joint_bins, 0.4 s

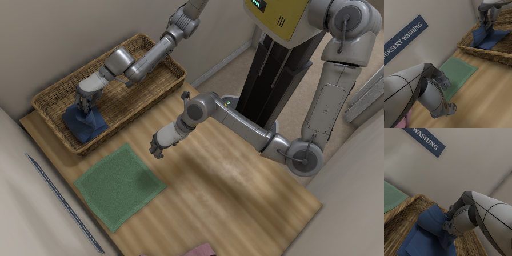R joints 18 13 -17 84 -12 -38 33, 747 -231 121, 45 1 -89, 89 3 45, 0, tips 17 43 134, 27 56 136, 6 57 136, -11 52 131. L joints 36 35 -61 112 14 -78 65, 592 84 144, 0 0 -100, -98 17 0, 42, tips 14 -22 134, 24 -80 135, 7 -80 135, -11 -81 131. Torso joints 872. Base. Camera 809 440 1089, -31 -34 -89, -80 60 6

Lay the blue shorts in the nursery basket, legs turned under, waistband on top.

117 127 126 127 111 142 141 0 128 128 128 128 128 128 128 128 128 128 128 128 128 128 128 128 128 128 128 104 128 128 128 128 128 128 128 128 128 128 128 128 128 128 128 128
